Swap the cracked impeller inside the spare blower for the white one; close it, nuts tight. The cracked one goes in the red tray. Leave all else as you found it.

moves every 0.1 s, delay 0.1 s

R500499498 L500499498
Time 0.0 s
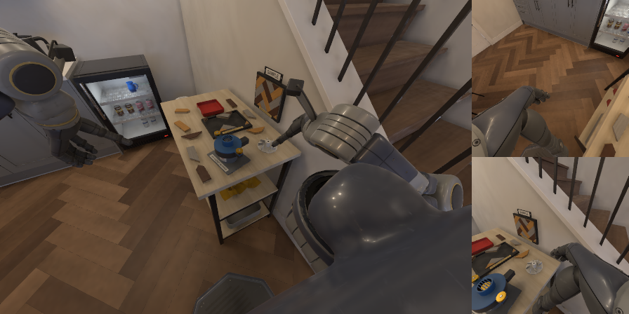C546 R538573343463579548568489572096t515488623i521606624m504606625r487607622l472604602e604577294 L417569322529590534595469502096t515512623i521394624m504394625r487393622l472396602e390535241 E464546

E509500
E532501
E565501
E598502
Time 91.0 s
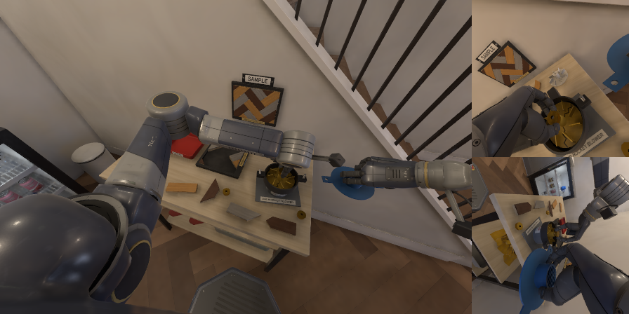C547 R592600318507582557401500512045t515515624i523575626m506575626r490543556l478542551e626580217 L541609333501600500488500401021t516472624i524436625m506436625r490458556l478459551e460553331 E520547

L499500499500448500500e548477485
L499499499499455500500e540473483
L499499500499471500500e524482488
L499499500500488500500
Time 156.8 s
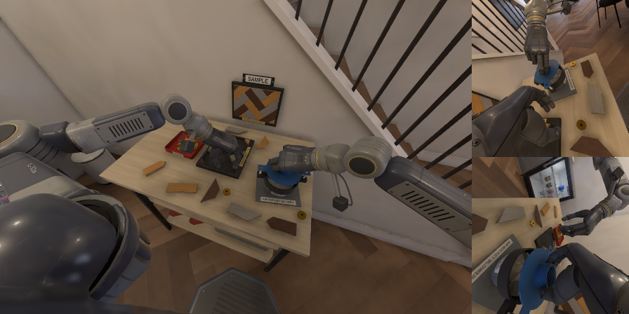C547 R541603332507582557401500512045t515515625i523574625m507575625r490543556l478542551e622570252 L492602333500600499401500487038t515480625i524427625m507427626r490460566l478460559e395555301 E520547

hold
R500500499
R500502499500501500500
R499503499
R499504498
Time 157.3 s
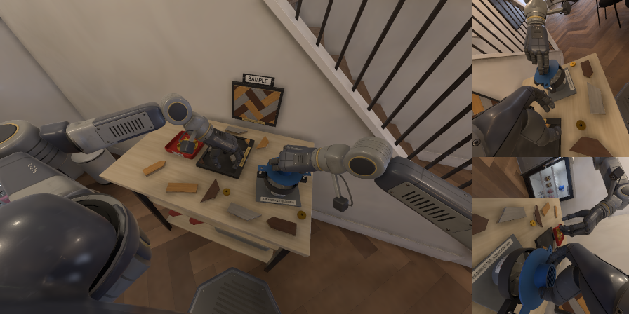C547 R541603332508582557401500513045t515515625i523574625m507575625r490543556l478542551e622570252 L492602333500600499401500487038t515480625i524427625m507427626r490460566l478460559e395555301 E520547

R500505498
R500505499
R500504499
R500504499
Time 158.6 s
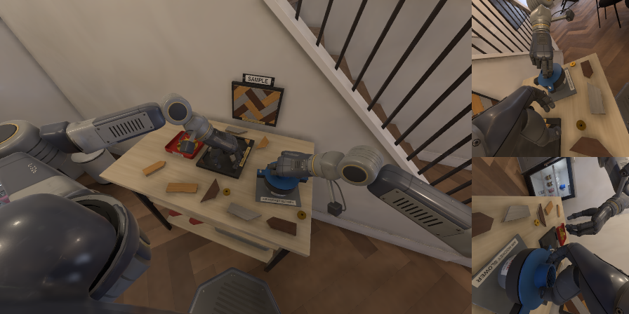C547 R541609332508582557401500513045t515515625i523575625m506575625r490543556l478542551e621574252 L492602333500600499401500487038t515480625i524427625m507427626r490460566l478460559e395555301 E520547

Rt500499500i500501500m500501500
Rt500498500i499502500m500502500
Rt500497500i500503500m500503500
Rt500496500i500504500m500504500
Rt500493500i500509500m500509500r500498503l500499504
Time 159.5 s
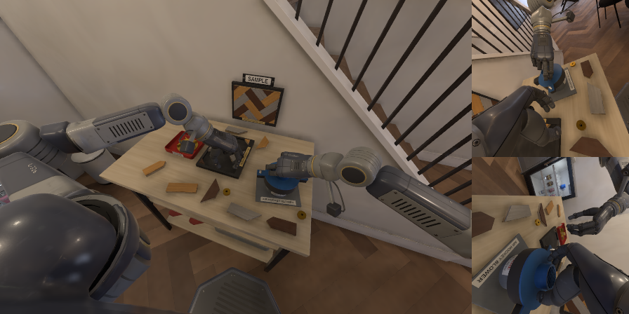C547 R541610332508582557401500513064t515507625i523586626m506586626r490541561l478540556e621574252 L492602333500600499401500487038t515480625i524427625m507427626r490460566l478460559e395555301 E520547

R500486488r500500502l500500502e504491495 L499503491500491500500
R506481476496502501500r500500502e508486487 L498509488500484500500
R514481466490504503500t500502500i500497500m500495500r500500503l501499502e510487478 L498516488500478500500
R526490460482506505500t500510500i500489500m500488500e511494469 L499521490500473500500
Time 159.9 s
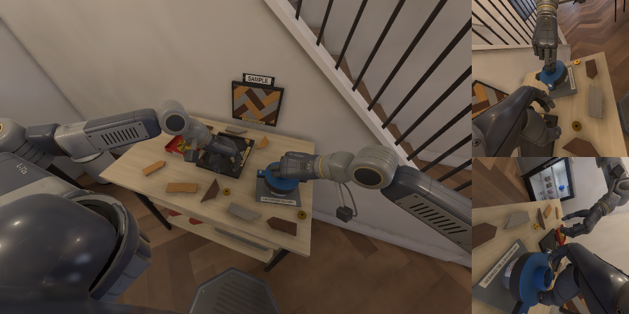C547 R544603322508586551401499516063t515507625i523585626m506585626r490541565l478539559e625569246 L491606329500600499406499465038t515480625i524427625m507427626r490460566l478460559e393549297 E520547

R535504459476507507500i500489500m500488500e510501464 L499525493500471500500e504489502
R532525467474508507500t500509500i500495500m500494500e505508472 L500528495500470500500e506515511
R523541477473509506500t500503500i500496500m500497500e501512487 L501529498500470500500e508529519
R513544487477508505500t500503500e498513499 L500525500501475500500
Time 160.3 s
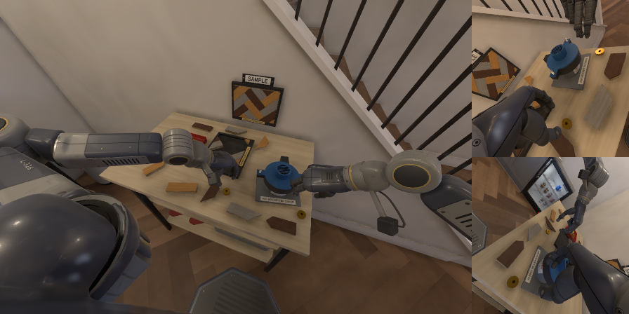C547 R556612307503599516404498528042t515517625i523575626m506574626r490541566l479539560e627572234 L491618327500600498430499429038t515480625i524427625m507427626r490460566l478460559e395553301 E520547

R506539494484506503500t500502499m500498499 L500521500501482500500
R502530497491503501500t500503500m500500499 L500517499501490500500
R501521498 L500515499
R500511498t500501500 L499510499
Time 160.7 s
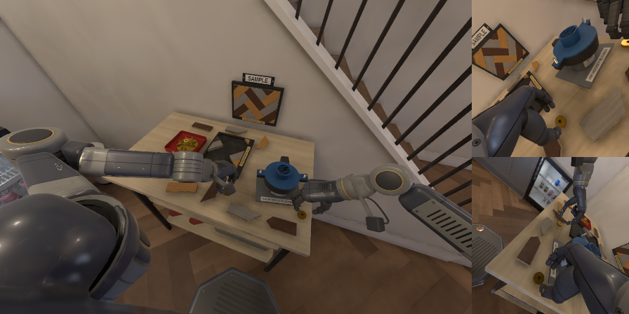C547 R558625305500600499406500534038t515520625i523573626m506573625r490541566l479539560e626576235 L491625327500600499443500418038t515480625i524427625m507427626r490460566l478460559e397560305 E520547

R500503499
hold
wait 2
R500504499 L500504500
R500509499 L499509500
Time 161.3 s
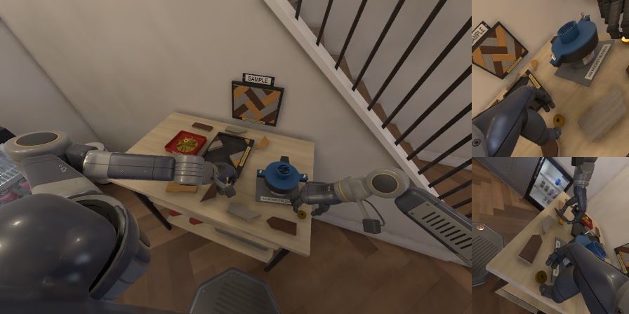C547 R558627305500600500406501534038t515521625i523573626m506574625r490541566l479539560e626578235 L491627327500600499443500418038t515480625i524427625m507427626r490460566l478460559e398562305 E520547

R500512500 L499512500
R499514500e499504500 L499514500
R499513499 L499513500
R500510499t500504500i500495500m500496500 L499510500t500495500i500504500m500505500
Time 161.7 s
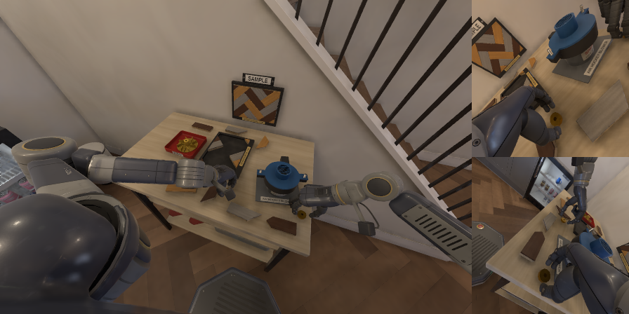C547 R558633305500600500406501534038t515521625i523573626m506574625r490541566l479539560e625581234 L491633327500600499443499418038t515480625i524427625m507427626r490460566l478460559e398568304 E520547

R500505499t500505500i500494500 L500505499t500494500m500506500
Rt500505500i500494500m500496500 L500502499t500494500i500504500m500506500
Rt500505500i500494500m500496500 Lt500495500i500504500m500506500
Rt500504500i500494500m500496501 Lt500495500i500504500m500506500
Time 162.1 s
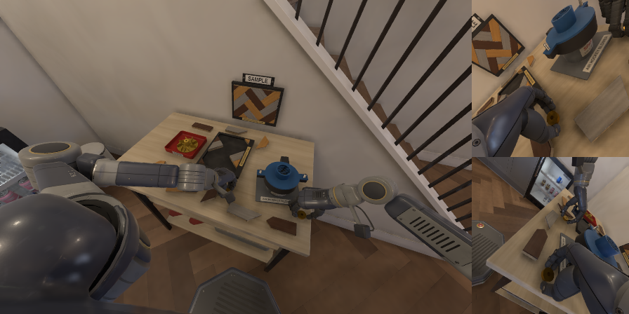C547 R558635305501600500406501534028t515525624i523567626m506570625r490541566l479539560e625581234 L491635328500600499443500418028t515474625i524430625m507433626r490460566l478460559e398569304 E520547

Rt500502500i500498500m500496501 Lt500500499i500504500m500501499
Rt500499500m500495500 Li500505500
R500500499t500502499i500497499m500499499 Li500505500
Rt500509498i500494498m500498498r500500499l500500499 Li499500500
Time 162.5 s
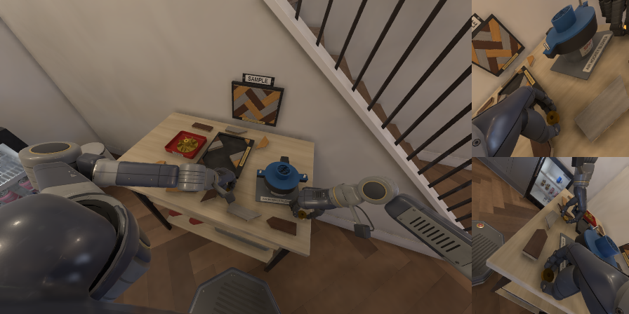C547 R558635305500600500406501534024t515525625i524564626m506565626r490541566l479539560e625581234 L491635328500600499443500418024t515475624i524436625m507434625r490460566l478460559e398569304 E520547

R500499499t501514497i499493498m500496498r500500497l501500497 L500498499t500494499i499500499m500503499r500500499
R500491499 L500492499t500491499i499501499r500500497l501500497e502490503
R500481500500499500500m500495498r500500497l501501497 L500484500i500503499m499504499
R500471501500491500500i499493498r500500497l501500497 L501473500500496500500t500492498i500504499r500500497
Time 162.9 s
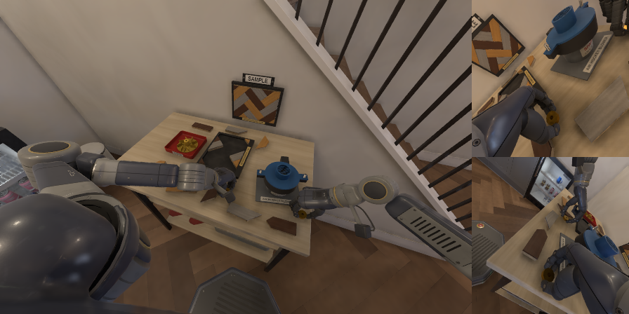C547 R558633305501600500406501534022t515528624i524563626m506566625r490541563l479539557e625580235 L491633328500600500443500418023t515473624i523436625m507435625r490460564l479460558e398566305 E520547

R499462502500481500500m500494498l500500498 L503462500500492500500t501491498i500505499m500505498r500500497l501500498
R500456504500473500500t501512497r500500497l500500498e497478532 L507453501500487500500i499505499m500506498l501500498e515475518
R501454507500467500500t501514496i499492498l500500498e492474540 L512449502500482500500t501489498i499505499r500500497l500500498e527470525
R501458514500465500500t501515496m500493498r500501497l500501498e484476548 L525454506500478500500t501488497i499506499m500507498l500500498e548470537
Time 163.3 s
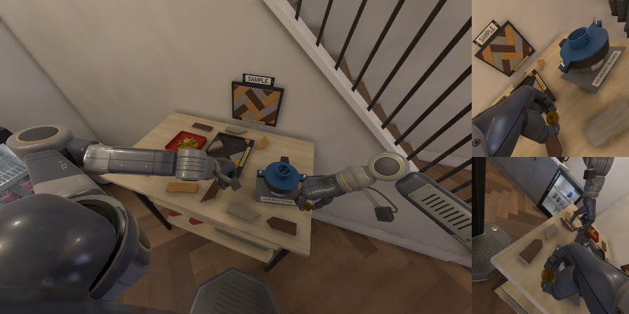C547 R559616307501600500400501503021t515528625i524563625m506565625r490540559l479539554e624571247 L493616329500600500456500410022t515473624i524436625m506435625r490460561l479460555e404555312 E520547

R502466521499465500500l500501498e478478552 L538463509500477500500t501487496i499506498r500499497l500500498
R504479531499466500500e469482556 L547478511500479500500t501486496i499507498m500508497l500499498
R504489539500467500500r499501499l500501499e461485556 L548491511500482501500l500499498
R503496535500472499500 L540499509500486501500r500499499
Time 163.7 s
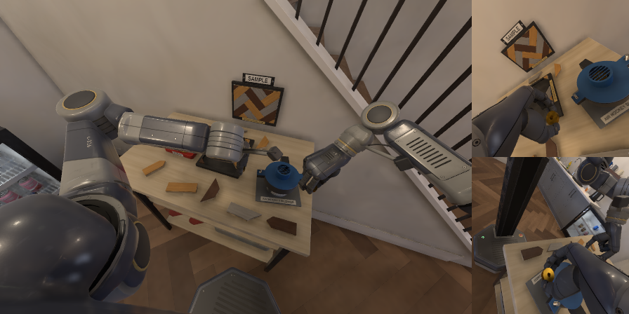C547 R559603318500600500412500452021t515528624i524563626m507565625r490541557l479540552e611563270 L510603333500600499487499401021t516472624i524437625m507435625r490459558l479460552e433547327 E520547

R502501527500479499500 L529502505500489500500
R502505517501488499500t502515496r500501499l500501499 L517505502
R501508509501495499500 L510507501r499499499l500499499
R501506503 L505505500
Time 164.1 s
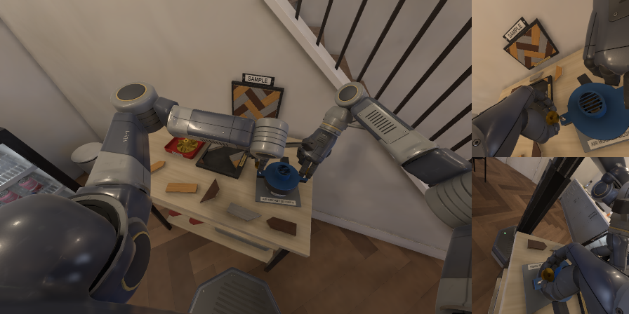C547 R560604328500600500428500431021t515528624i524563626m507565625r490542556l478541551e601561279 L520604335500600499501499400021t516472624i524437625m507435625r490459557l478459552e445548329 E520547

hold
R500500499
hold
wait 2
R500501500 L500501499
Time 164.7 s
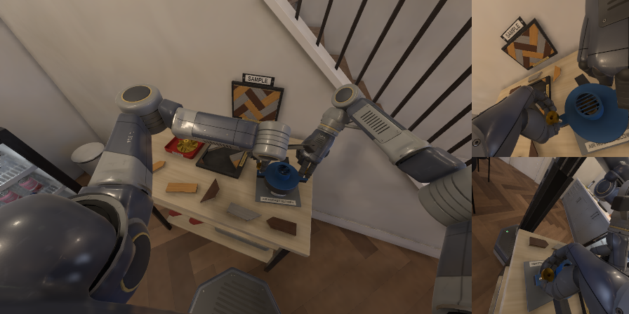C547 R561605330500600500428500430021t516528624i524563626m507565625r490543556l478542550e600562280 L522605336500600499500499400021t516472624i524437625m507435625r490458556l478458551e446549330 E520547

R500503500 L500503498
R499504500 L501504498
R499504500 L501504498
R500504499 L500505499
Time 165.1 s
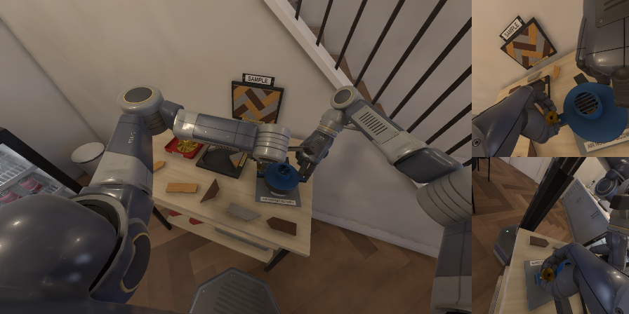C547 R561607330500600500428500430021t516528624i524563626m507565625r490543556l478542550e600563280 L522607335500600499500499400021t516472624i524437625m507435625r490458556l478458551e447550330 E520547

R500505499 L499505499
R500505499 L499505499
R499505499 L500505499
R499505499 L500505499e502501500
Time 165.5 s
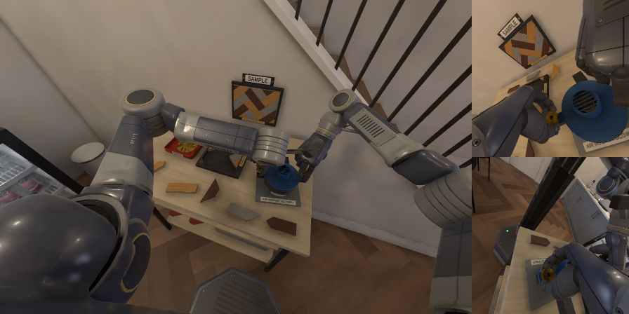C547 R561610330500600500428500430021t516528624i524563626m507565625r490543556l478542550e600564280 L522610335500600499500499400021t516472624i524437625m507435625r490458556l478458551e447552330 E520547

R500503499 Le500499500
L499500499
hold
hold
R499500499500515500500e510500492 L499500499500514500500
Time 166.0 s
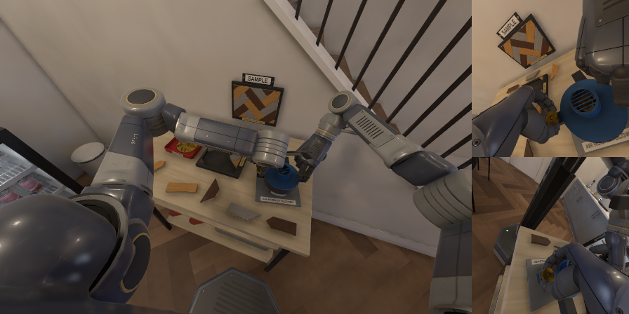C547 R561610330500600500428500430021t516528624i524563626m507565625r490543556l478542550e600564280 L522610335500600499500499400021t516472624i524437625m507436625r490458556l478458551e447551330 E520547

R499500499500531500500 L499500499500530500500
R499500499500542500500 L499500499500542499500t499485496r500499499e455503490
R498500499501548500500e532509463 L500500499500549499500e450503486
R498500499501546501500 L499500499500547499500e459492484
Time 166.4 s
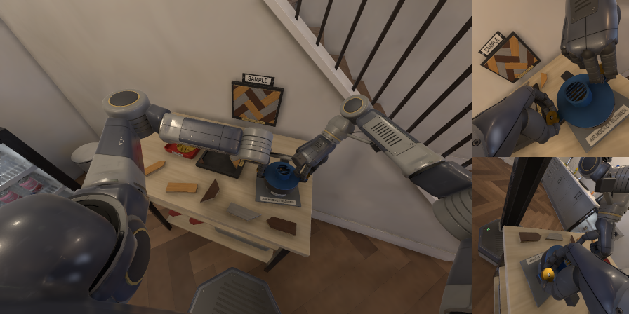C547 R561610330501600500407501462021t516528624i524563626m507565625r490543556l478542550e608566273 L522610335500600499463499407021t516472624i524437625m507436625r490458556l478458551e435551328 E520547

R499500499500541501500 L499501499500540499500e473478485
R499500499500537501500 L499500499500537500500e482478488
R498500499501535500500 L499500500500536499500
R498500500501535500500e512490478 L499500500500535499500
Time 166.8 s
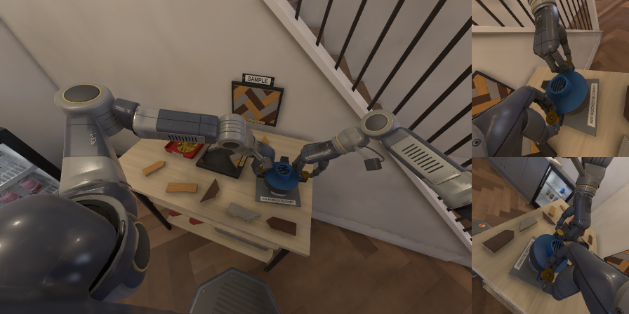C547 R560610330500600500405500531021t515527625i524562626m507565625r490543556l478542550e620567256 L522611335499600499412499453021t516472624i524437625m507436625r490457556l478458551e421546322 E520547

R498500500500535500500e510476481 L499500500500534499500e495525502
R498500500500535501500 L500500500500535499500
R498500500500535501500e503468490 L500500500500536499500e510529508
R498500500500535501500 L500500500500536500500
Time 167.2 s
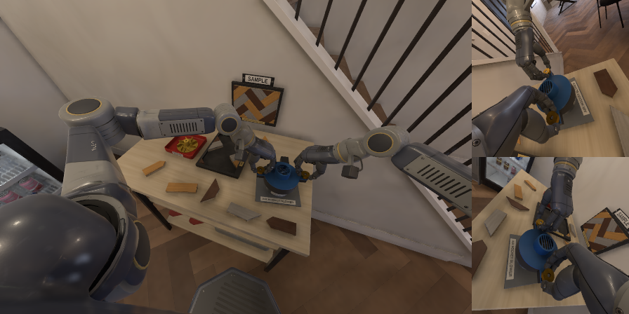C547 R560610331500600500434500575021t514527625i524561625m507565625r490543556l478542550e624555249 L522611335500600500400500503021t516473624i524437625m507436625r490457556l478458551e421557324 E520547

R498500499500536500500e496475503 L500500500500537500500
R498501499500537500500t504516496m499494498e496499510 L500500500500537500500
R498501500500537500500e495518517 L500500500500537500500
R499500500500541500500e491528526 L500500500500541500500
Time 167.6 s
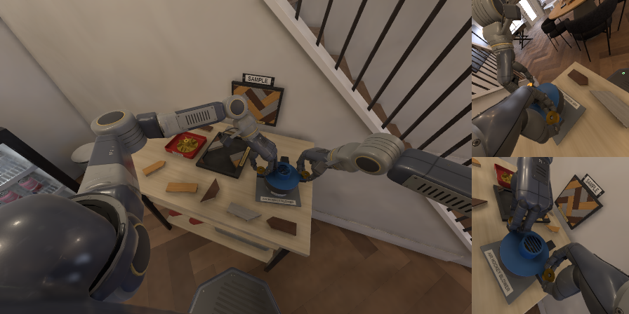C547 R560610331500600500482500598021t514528624i524561625m506565625r490543556l478542550e622553252 L522611335500600499416501555021t516473624i524437625m507436625r490457556l478458551e432564328 E520547

R499500501500548500500t506516496 L500500500500547500500
R499500501500549500500 L500500500500548500500
R499500500500543499500e473496539 L500500499500543500500e545494505
R499500500500531499500t503508498i499496499m500496499e478489528 L501500499501531500500t499492498i500503499m500504499
